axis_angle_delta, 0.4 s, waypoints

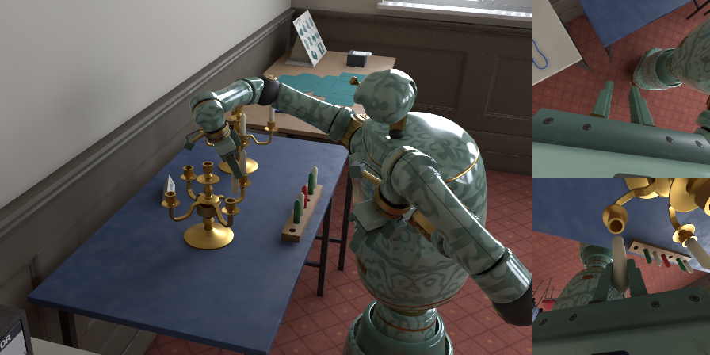R 477 -199 278, -39 -4 -92, 9 -100 0, 20. L 335 352 383, 14 -41 -90, -94 -34 1, 26. Base. Camera 747 1217 985, -22 -87 -45, -97 23 3

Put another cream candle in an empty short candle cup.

right position: 0.3 -0.1 -0.2; rotation: -0.22 -0.97 0.01 0.3; gripper: 1.2
left position: 0.0 0.0 0.0
base: 0.0 0.0 0.0
